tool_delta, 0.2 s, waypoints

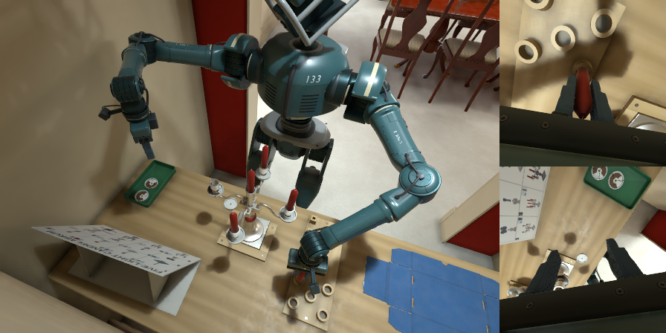R -302 600 580, 0 100 1, -30 -1 95, 66. L 180 877 289, 1 100 -1, -98 1 22, 20. Base. Camera 961, 1 77 64, 100 -1 0

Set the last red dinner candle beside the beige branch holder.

R500500500 L500500500500500500510 B500500500
